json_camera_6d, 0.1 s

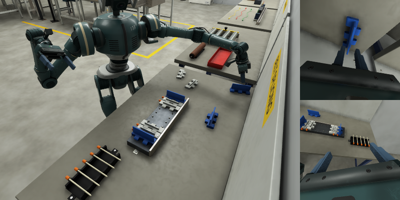R -393 -149 820, 67 73 -14, -38 18 -91, 110. L 590 -130 1158, 31 80 52, 27 -59 76, 28. Base. Camera 707, 1 -78 -62
{"right": {"position": [-0.393, -0.149, 0.820], "rotation": [0.638, -0.662, -0.394, -0.379, 0.177, -0.908], "gripper": 0.110}, "left": {"position": [0.590, -0.130, 1.158], "rotation": [-0.912, 0.101, 0.399, 0.266, -0.595, 0.758], "gripper": 0.028}, "base": [0.000, 0.000, 0.000]}

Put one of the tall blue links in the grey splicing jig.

{"right": {"position": [-0.393, -0.149, 0.820], "rotation": [0.638, -0.662, -0.394, -0.379, 0.177, -0.908], "gripper": 0.110}, "left": {"position": [0.590, -0.127, 1.161], "rotation": [-0.912, 0.100, 0.398, 0.266, -0.596, 0.758], "gripper": 0.028}, "base": [0.000, 0.000, 0.000]}
